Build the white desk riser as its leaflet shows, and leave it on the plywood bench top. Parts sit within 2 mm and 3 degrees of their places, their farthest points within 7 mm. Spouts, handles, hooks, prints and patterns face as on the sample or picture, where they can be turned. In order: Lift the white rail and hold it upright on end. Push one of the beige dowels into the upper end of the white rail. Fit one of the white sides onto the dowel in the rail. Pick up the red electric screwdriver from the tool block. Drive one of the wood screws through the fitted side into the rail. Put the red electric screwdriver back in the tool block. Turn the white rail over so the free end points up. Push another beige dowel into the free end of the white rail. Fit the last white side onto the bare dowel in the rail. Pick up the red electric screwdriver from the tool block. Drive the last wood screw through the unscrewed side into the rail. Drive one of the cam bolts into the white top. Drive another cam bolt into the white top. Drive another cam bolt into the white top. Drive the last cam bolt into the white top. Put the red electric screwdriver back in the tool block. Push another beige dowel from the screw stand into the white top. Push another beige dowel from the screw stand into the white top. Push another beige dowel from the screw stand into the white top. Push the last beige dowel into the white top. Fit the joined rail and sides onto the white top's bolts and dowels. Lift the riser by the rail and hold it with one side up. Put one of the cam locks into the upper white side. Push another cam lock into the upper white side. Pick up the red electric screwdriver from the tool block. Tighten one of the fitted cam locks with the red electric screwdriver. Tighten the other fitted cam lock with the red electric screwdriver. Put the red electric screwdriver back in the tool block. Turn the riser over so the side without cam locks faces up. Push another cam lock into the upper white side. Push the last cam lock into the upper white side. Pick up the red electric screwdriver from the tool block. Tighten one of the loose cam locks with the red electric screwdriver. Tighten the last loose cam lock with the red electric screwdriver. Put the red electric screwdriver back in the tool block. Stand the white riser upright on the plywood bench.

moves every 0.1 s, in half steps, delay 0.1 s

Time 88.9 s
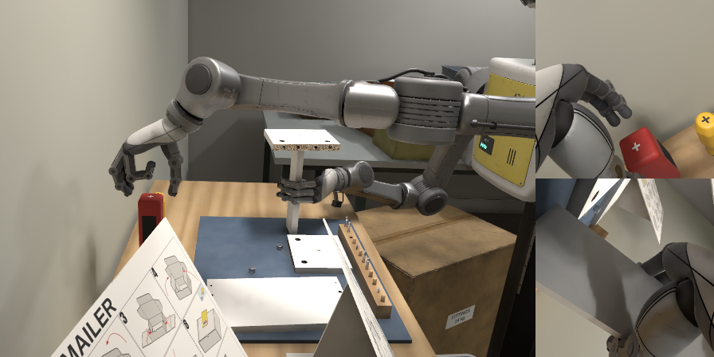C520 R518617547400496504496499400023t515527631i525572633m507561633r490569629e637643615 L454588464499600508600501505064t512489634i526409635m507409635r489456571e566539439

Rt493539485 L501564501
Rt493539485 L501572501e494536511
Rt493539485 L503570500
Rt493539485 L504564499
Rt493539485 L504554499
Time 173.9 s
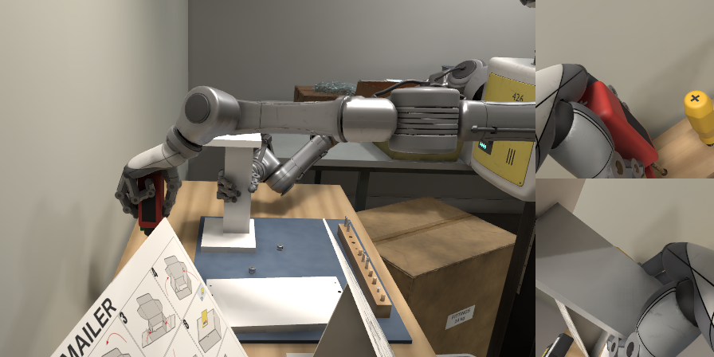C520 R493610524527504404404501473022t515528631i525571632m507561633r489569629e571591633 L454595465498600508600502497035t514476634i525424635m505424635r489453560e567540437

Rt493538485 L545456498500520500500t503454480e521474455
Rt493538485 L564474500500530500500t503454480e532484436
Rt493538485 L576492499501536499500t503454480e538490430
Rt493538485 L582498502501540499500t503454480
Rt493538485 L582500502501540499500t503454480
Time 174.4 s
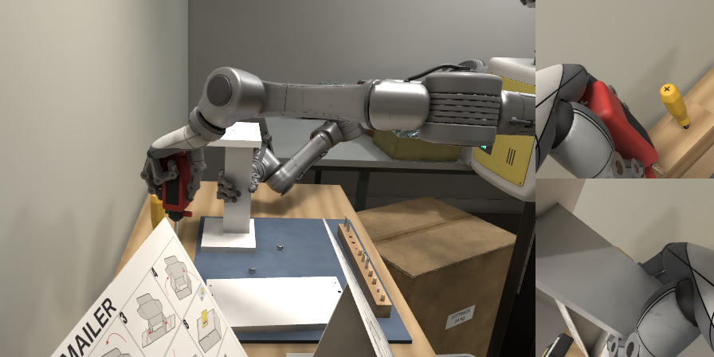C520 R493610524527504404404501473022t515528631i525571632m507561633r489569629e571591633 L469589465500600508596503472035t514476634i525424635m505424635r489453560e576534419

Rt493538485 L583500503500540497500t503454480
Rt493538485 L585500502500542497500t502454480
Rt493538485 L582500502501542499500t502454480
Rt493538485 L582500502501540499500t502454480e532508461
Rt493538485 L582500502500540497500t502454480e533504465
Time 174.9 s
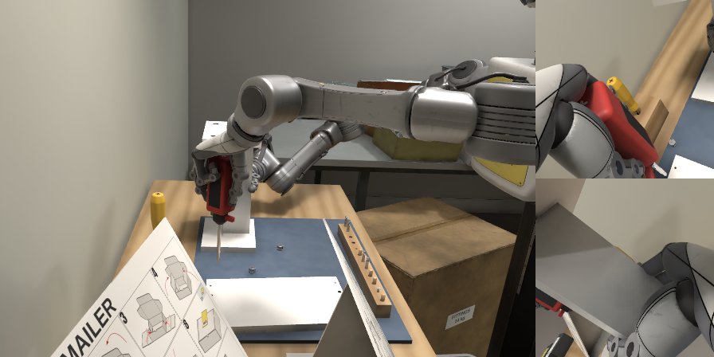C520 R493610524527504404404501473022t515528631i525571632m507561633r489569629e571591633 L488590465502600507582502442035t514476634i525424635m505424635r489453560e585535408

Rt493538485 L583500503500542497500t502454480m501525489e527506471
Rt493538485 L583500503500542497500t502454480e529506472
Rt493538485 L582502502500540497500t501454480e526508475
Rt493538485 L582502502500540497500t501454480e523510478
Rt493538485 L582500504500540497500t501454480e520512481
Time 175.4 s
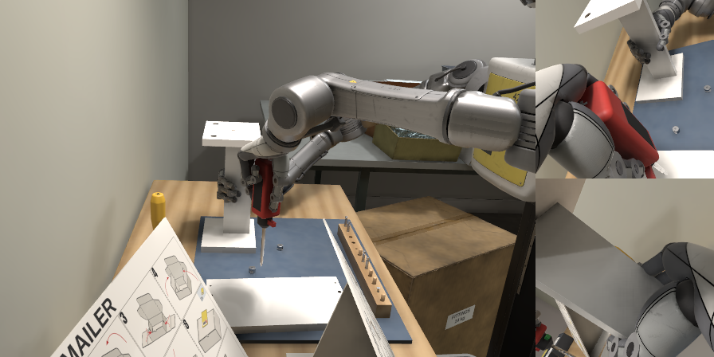C520 R493610524527504404404501473022t515528631i525571632m507561633r489569629e571591633 L511590465505600504553501415035t514476634i525424635m508424636r489453560e596535397

Rt493538485 L582500504501540496500t501454480i497525491e522508482
Rt493538485 L582500504501542496500t501454480e519508485
Rt493538485 L582500502501542499500t501454480e517504486
Rt493538485 L582500502501540499500t501454480
Rt493538485 L582500504500540497500t501454480
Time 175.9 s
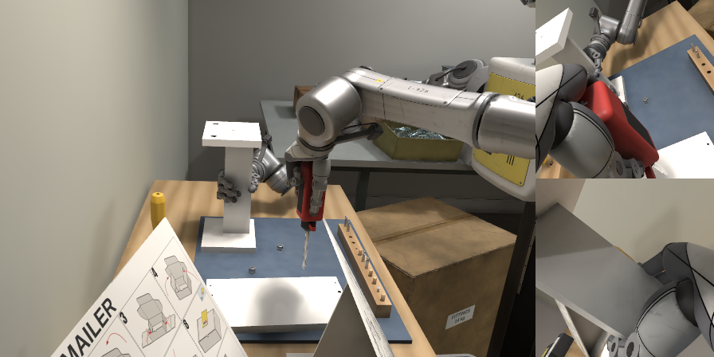C520 R493610524527504404404501473022t515528631i525571632m507561633r489569629e571591633 L530591465507600503523501403035t514476634i525424635m508424636r489453560e602536392

Rt493538485 L582502504500540497500t501454480
Rt493538485 L582500504500542497500t501454480
Rt493538485 L583500503500542497500t501454480
Rt493538485 L582500504500540497500t501454480e514498492
Rt493538485 L581502503500540497500t501454480e513494493
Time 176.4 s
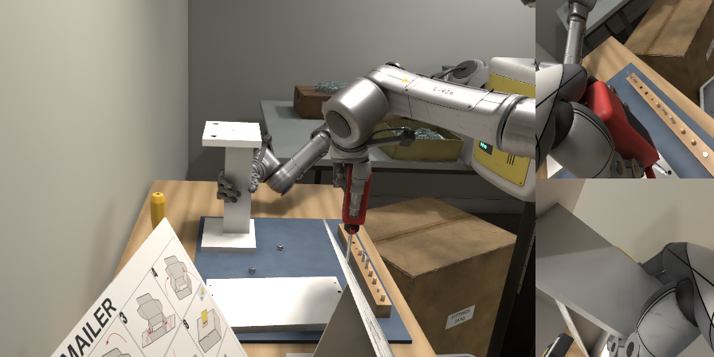C520 R493610524527504404404501473022t515528631i525571632m507561633r489569629e571591633 L551592466508600500487501401035t514476634i525424635m508424636r489453560e608537388

Rt493538485 L578502503500538497500t501454480
Rt493538485 L562510504500530497500t501454480
Rt493538485 L545518504499522499500t501454480i498524492
Rt493538485 L524520502499512499500t501454480
Rt493538485 L510516502t501454480
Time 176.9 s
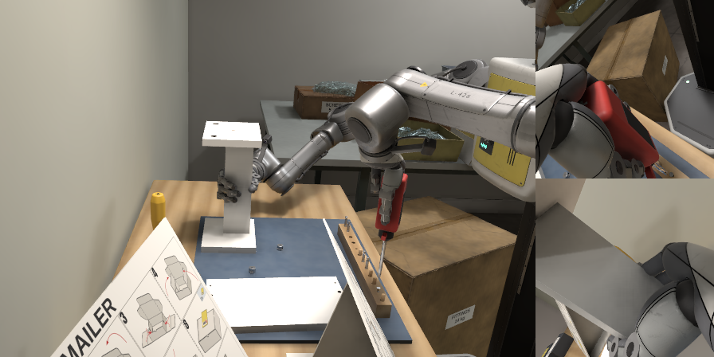C520 R493610524527504404404501473022t515528631i525571632m507561633r489569629e571591632 L566595466508600497461500408035t514476634i527425635m508424636r489453560e611536386

Rt493538485 L503508500t501454480
Rt493538485 L501500501501500499500t501454480
Rt493538485 Lt501454480
Rt493538485r500494498 Lt501454480
Rt493538485 Lt501454480
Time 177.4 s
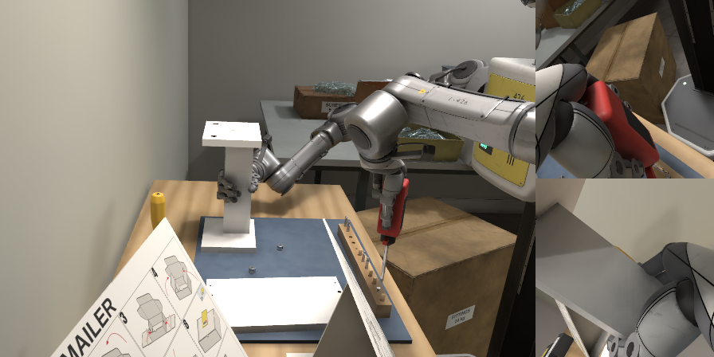C520 R493610524527504404404501473022t515528631i525571632m507561633r490568628e571591632 L567597466509600498461501408035t514476634i528425635m509424636r489453560e611538386

Rt493538485 Lt501454480
Rt493538485r500496499 Lt501454480
Rt493538485 L500498503t502454480
Rt493538485 Lt502454480
Rt493538485 Lt502454480
Rt493538485 Lt502454480
Rt493538485 L504496501t502454480
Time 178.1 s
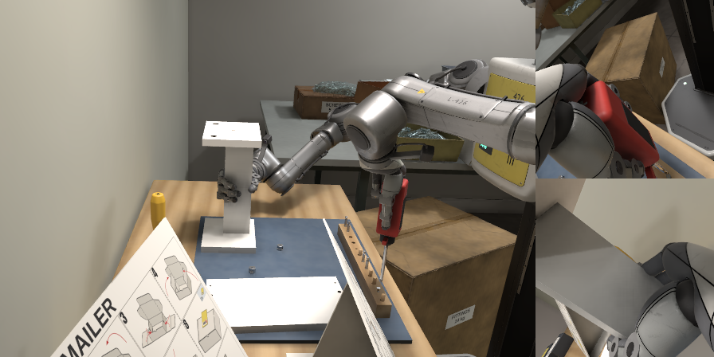C520 R493610524527504404404501473022t515528631i525571632m507561633r490568628e571591632 L567597466509600498461501408035t514476634i528425635m509424636r489453560e611538386

Rt493538485 Lt502454480
Rt493538485 L501498501499500501500t502454480
Rt493538486 L500502503t502454480
Rt493538486 L501506504t502454480
Rt493538485 L503510506500500503500t502454480
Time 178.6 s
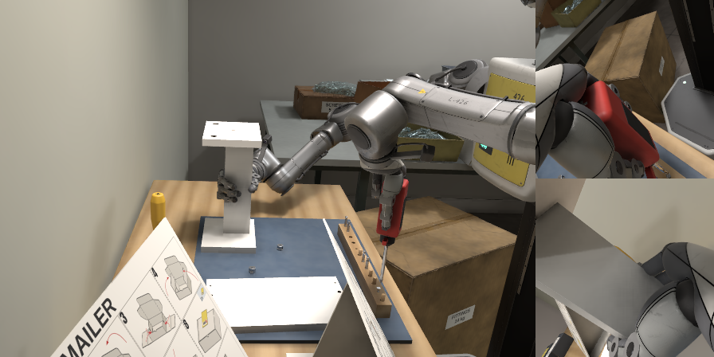C520 R493610524527504404404501473022t515528631i525571632m507561633r490568628e571591632 L567597467508600497461500408035t514476634i528425635m509424636r489453560e611538386

Rt493539485 L501512504t502454480
Rt493538485 L500510503t502454480
Rt493538486 L501506501t503454480
Rt493538486 L501506501t503454480
Rt493538485 L501504501t503454480
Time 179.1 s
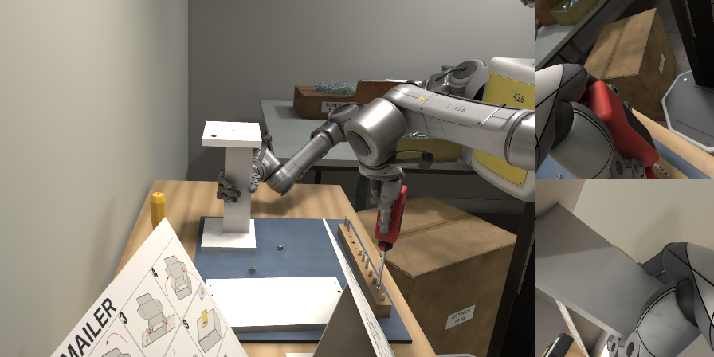C520 R493610524527504404404501473022t515528631i525571632m507561633r490568628e571591632 L566601467507600497461500408035t514476634i528425635m509424636r489453560e611540386

Rt493539485 L503506500t503454480
Rt493538485 L503506500t503454480
Rt493538486 Lt503454480
Rt493538486 Lt503454480
Rt493538485 Lt503454480
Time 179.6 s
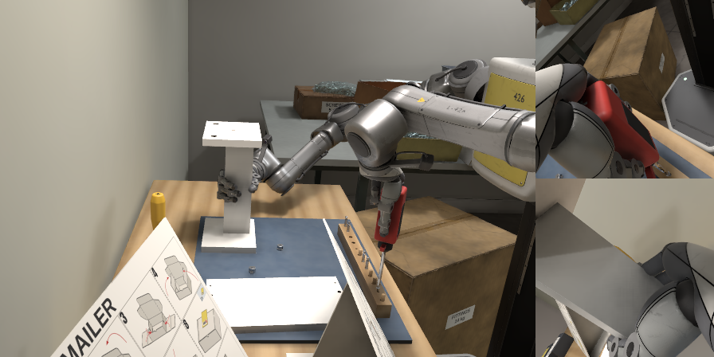C520 R493610524527504404404501473022t515528631i525571632m507561633r490568628e571591632 L566601467507600497461500408035t514476634i528425635m509424636r489453560e610540386

Rt493539485 Lt503454480
Rt493538485 Lt503454480
Rt493538486 Lt503454480
Rt493538485 Lt503454480
Rt493538485 Lt504454480
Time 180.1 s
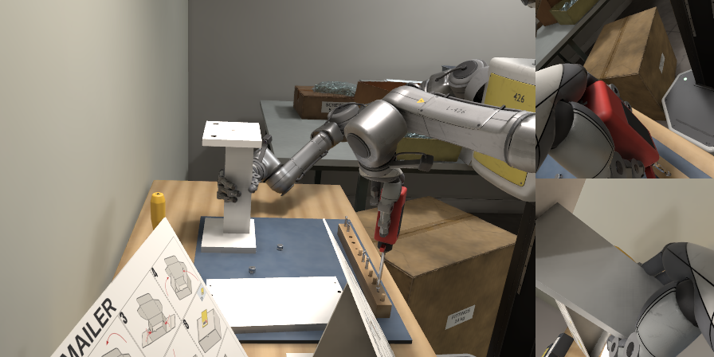C520 R493610524527504404404501473022t515528631i525571632m507561633r490568628e571591632 L566601467507600497461500408035t514476634i528425635m509424636r489453560e610540386

Rt493538485 Lt504454480
Rt493538485 Lt504454480
Rt493538485 Lt504454480
Rt493538485 Lt504454480
Rt493538485 Lt504454480
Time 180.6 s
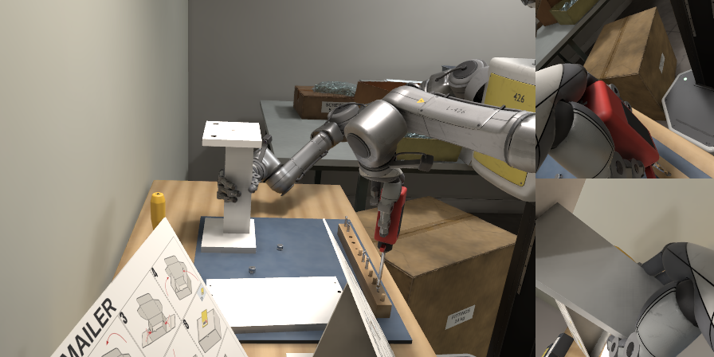C520 R493610524527504404404501473022t515528631i525571632m507561633r490568628e571591632 L566601467507600497461500408035t514476634i528425635m509424636r489453560e610540386

Rt493538485 Lt504454480
Rt493538485 Lt504454480
Rt493538485 Lt504454480m497526488
Rt493538485m499494497 Lt504454480
Rt493538485 Lt504454480
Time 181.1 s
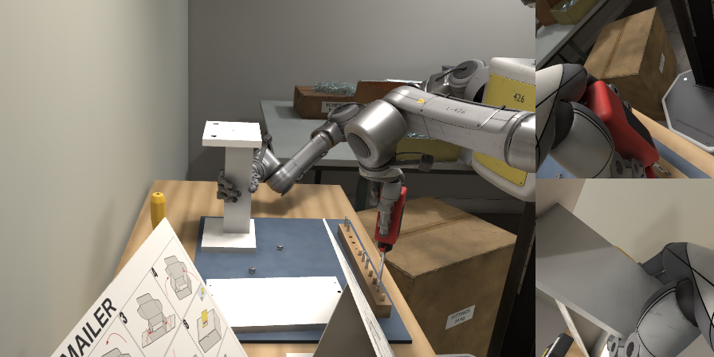C520 R493610524527504404404501473022t515528631i525571632m507561633r490568628e571591632 L566601467507600497461500408035t514476634i528425635m508424636r489453560e610540386

Rt493538485 Lt504454480
Rt493538485m500495499 Lt504454480
Rt493538485 L503500500t505454480
Rt493538485 L503496500t505454480
Rt493538485 L503490500t505454480
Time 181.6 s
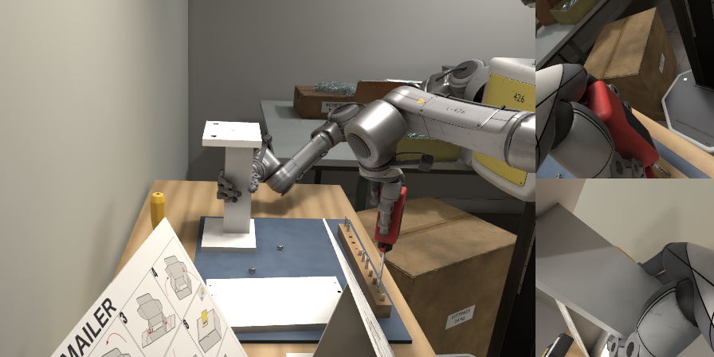C520 R493610524527504404404501473022t515528631i525571632m507560633r490568628e571591632 L567601467507600497461500408035t514476634i527425635m507424636r489453560e611540386

Rt493538485 L501484501t505454480
Rt493538485 L501478501t505454480
Rt493538485 L501472501t505454480
Rt493538485 L501466501t505454480
Rt493538485 L501458501t505454480
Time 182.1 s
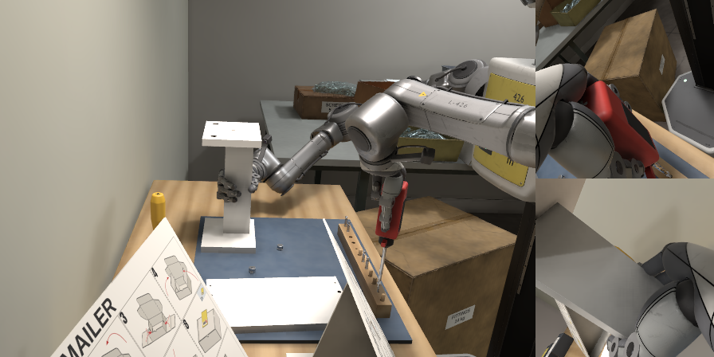C520 R493610524527504404404501473022t515528631i525571632m507560633r490568628e571591633 L567597467507600497461500408035t514476634i527425635m507424636r489453560e611538386

Rt493538485 L499448501t505454480e499472504
Rt493538485 L491438503499498501500t505454480
Rt493538485 L474430511500492503500t505454480
Rt493538485 L456426518500486506500t505454480
Rt493538485 L436424523500480508500t505454480
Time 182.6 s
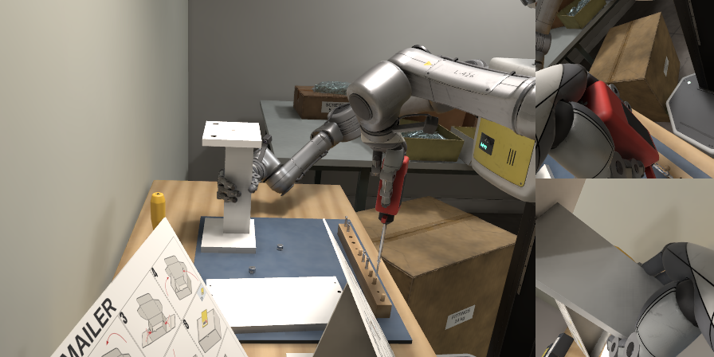C520 R493610524527504404404501473022t515528631i525571632m507560633r490568628e571591633 L563582468506600497464499407035t514476634i527425635m507424636r489453560e609531388

Rt493538485 L426424527500476508500t505454480
Rt493538485 L423424530500474508500t505454480
Rt493538485 L423424530501474507500t505454480e460468536
Rt493538485 L422426534501474507500t505454480
Rt493538485 L422428537503474506500t505454480
